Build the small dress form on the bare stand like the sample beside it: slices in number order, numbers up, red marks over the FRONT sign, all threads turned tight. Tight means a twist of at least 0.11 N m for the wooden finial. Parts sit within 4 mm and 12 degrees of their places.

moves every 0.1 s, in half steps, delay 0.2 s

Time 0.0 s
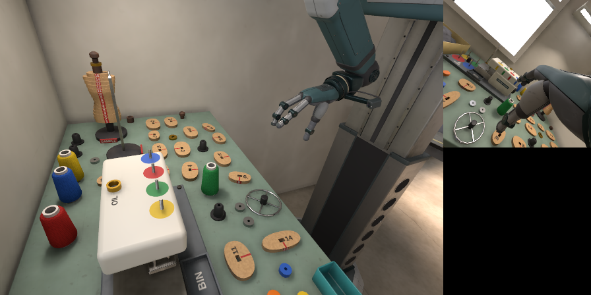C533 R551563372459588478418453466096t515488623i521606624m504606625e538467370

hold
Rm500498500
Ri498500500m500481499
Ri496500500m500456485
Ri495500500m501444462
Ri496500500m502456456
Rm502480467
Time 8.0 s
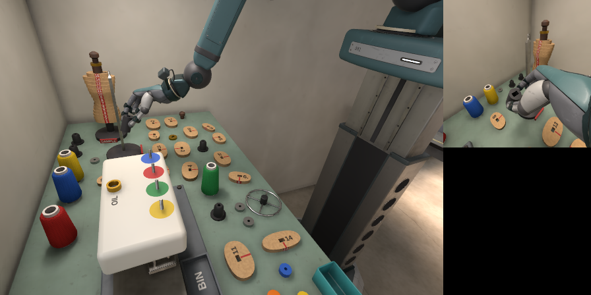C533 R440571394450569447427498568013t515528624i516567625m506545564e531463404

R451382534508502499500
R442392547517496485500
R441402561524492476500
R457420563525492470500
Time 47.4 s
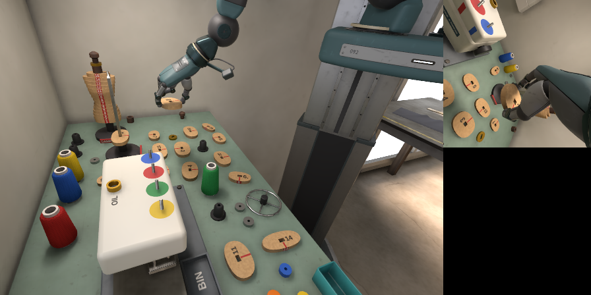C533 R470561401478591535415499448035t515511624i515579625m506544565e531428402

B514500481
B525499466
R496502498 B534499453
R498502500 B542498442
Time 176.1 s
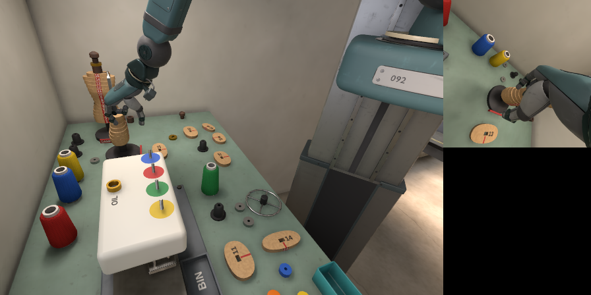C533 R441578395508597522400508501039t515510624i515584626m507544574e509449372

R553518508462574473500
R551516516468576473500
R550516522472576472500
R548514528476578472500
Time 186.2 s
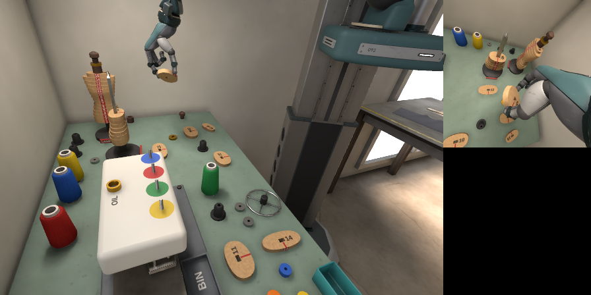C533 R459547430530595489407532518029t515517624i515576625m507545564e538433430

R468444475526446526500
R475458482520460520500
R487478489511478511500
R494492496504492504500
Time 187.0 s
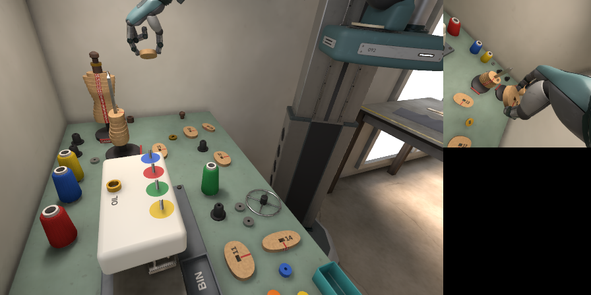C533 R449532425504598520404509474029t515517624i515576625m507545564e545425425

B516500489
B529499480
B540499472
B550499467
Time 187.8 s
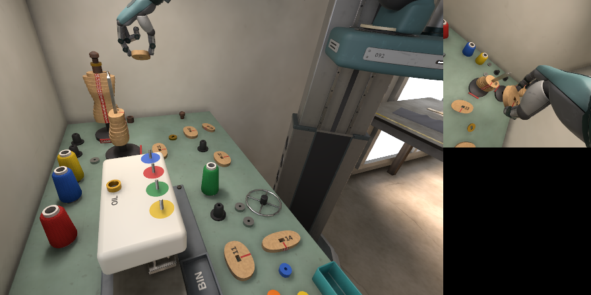C533 R445532420507598519401509486029t515517624i515576625m507545564e540425410

B566497456
R500500502500500500500 B563498460
B557498463
B549498467
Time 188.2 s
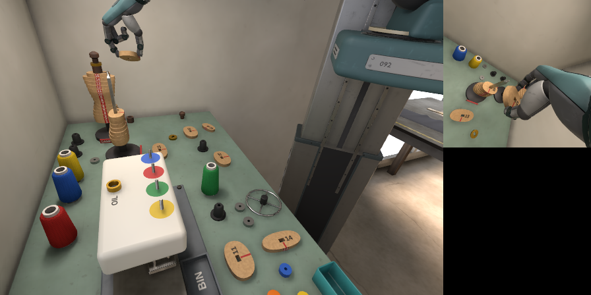C533 R438532414509598519400510499029t514517624i515576625m507545564e532425392

B540499473
B529499482
R500500500 B517499489
hold
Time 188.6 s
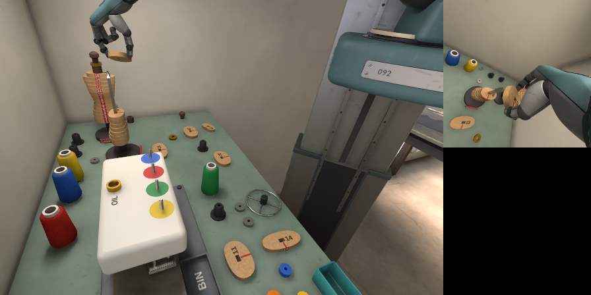C533 R433533410511598518401510508029t514517624i515576625m507545564e524425379

hold
Rt502507499
hold
R500500498
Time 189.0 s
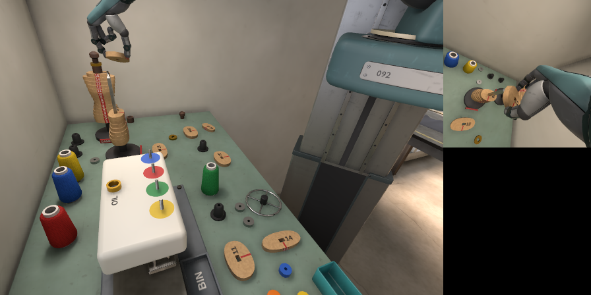C533 R433533409511598517401509509029t514517624i515576625m507545564e522425376

hold
hold
R494504498510488505500
R487508493519476508500
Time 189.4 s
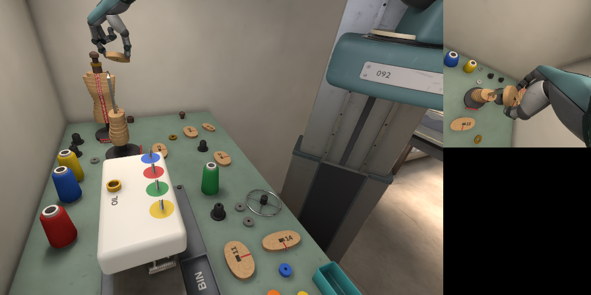C533 R433533409511598517401510509029t516517624i515576625m507545564e522425376

R485512493523470510500
R486512495525472510500
R486510495525472510500t499507499
R487510493525474510500
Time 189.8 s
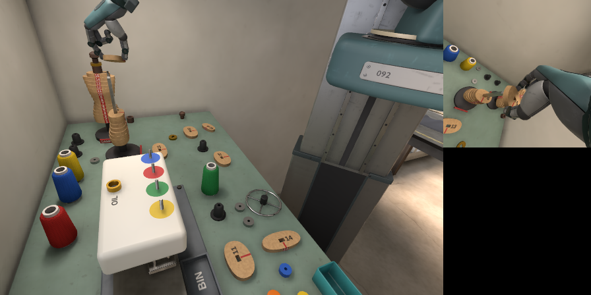C533 R430534409502595531400504494029t516517624i515576625m507545564e521425376

R485512493525474510500
R486512495525476510500
R492508497518484505500
R498502498
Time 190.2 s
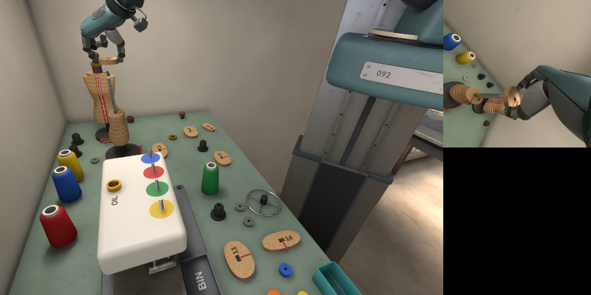C533 R426536409488587547403500475029t515517624i515576625m507545564e520426374

hold
hold
hold
hold
R498514500498502500500
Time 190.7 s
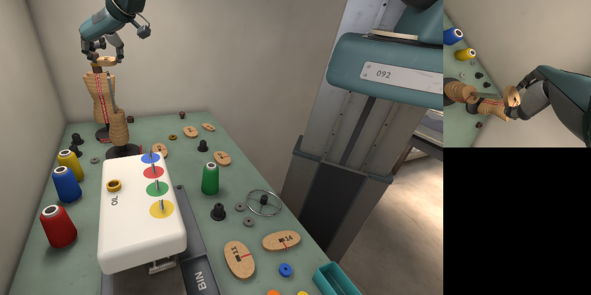C533 R426537408484584551405500470029t515517624i515576625m507545564e519427374

R498526498
R498530498498502502500
R498526500
R500522500
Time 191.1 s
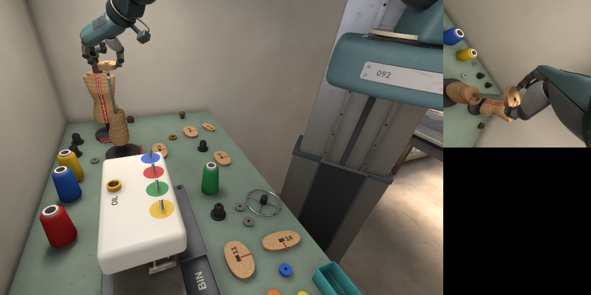C533 R425540408485585550404500471029t514517624i515576625m507545564e518429375

R500520500
R500522500t501507500
R500524500
R500530498
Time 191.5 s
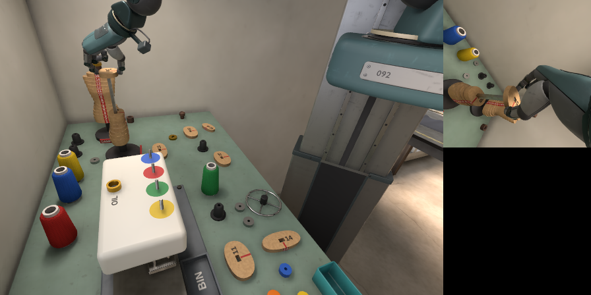C533 R425545408484585550404499472029t515517624i515576625m507545564e516432375

R500542498
R500566500
R500586500
R500590500
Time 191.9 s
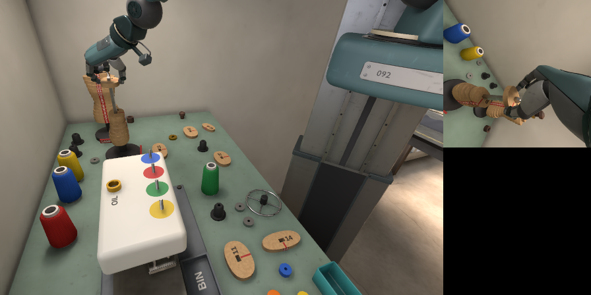C533 R425553408484585550404499472029t515517625i515576625m507545564e513436376

R500582500
R502562500
R502536500t500506499i500495499
R500516498t500502500i500498500
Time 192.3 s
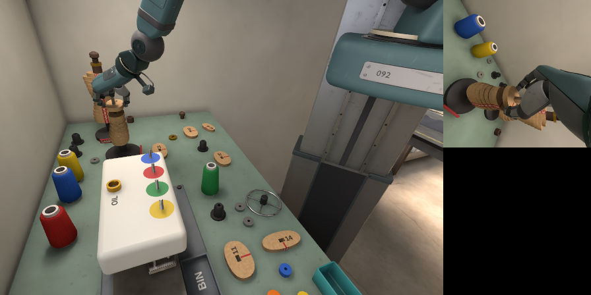C533 R425571408484585550404499472029t515517625i515576625m507545564e507449378

Rt500499500i500501500
R500500500t500496500i500503500
Rt500494500i500505500
Rt500493500i500507500m500499504
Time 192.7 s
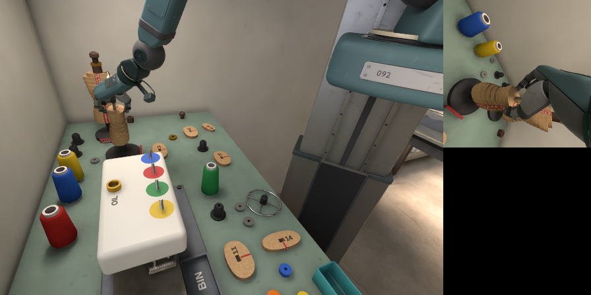C533 R425574408484585550404499471030t515516625i515577625m507545564e505453379

Rt500496500i500505500m500500506
Rm500500506
Rm500500506
Ri501500500
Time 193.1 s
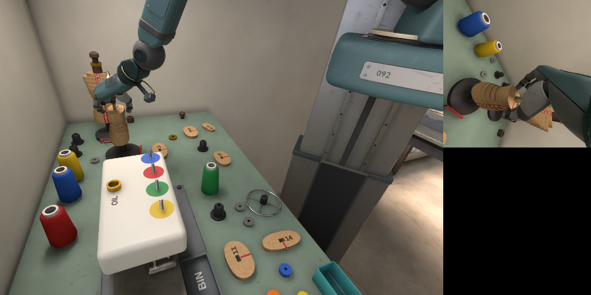C533 R425574408484585550404499472039t515510625i515584625m507544569e505453379

Rm500499503
Rt500501500
hold
R500498498
R503488492500498500500
R507478483
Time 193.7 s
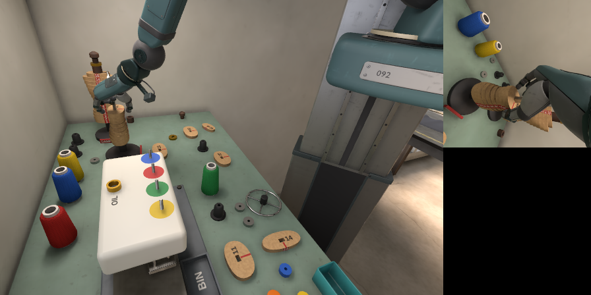C533 R425574408484585550404499472039t515510624i515584625m507543574e505453379

R516482475500496500500
R522494474502496500500t501497500i500503500
R532508473502494500500
R539514471502496500500t500497500
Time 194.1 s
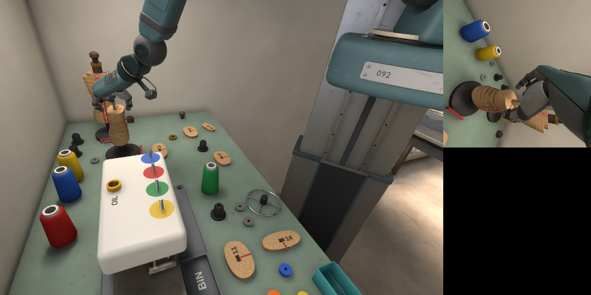C533 R427571404483585550405499469038t515510624i515584625m507543574e506449377

R550520474502496500500
R562526481
R575532492504500500500
R586538505504502502500
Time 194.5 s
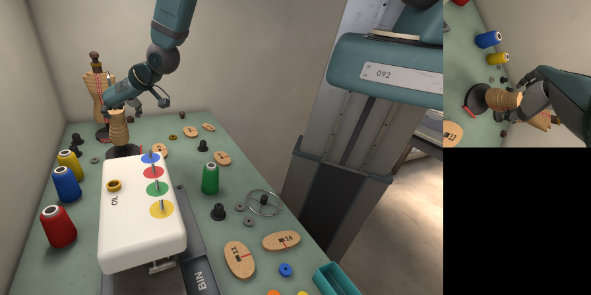C533 R436574399481584551406499467043t515507624i515586625m507543574e506447375

R601546516502506500500
R613552521502510500500
R601546518502508500500
R579536511502506498500
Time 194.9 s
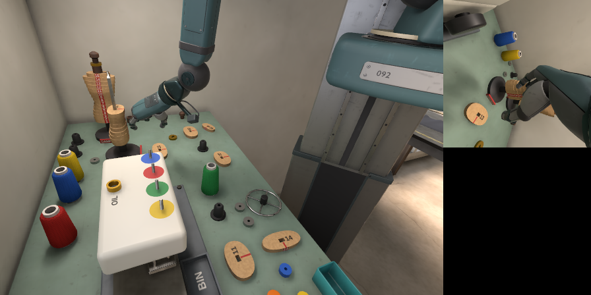C533 R455582400482583553405499469043t515507624i515586625m507543574e506449378

R546520504
hold
hold
R500500502
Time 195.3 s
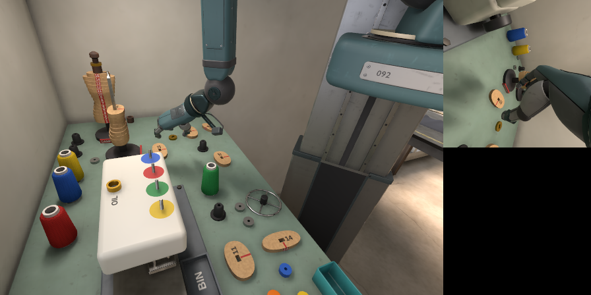C533 R469589401484582555404500473043t515507624i515586625m507543574e506455383

B498500500
B490500500
B475500499
B461500494
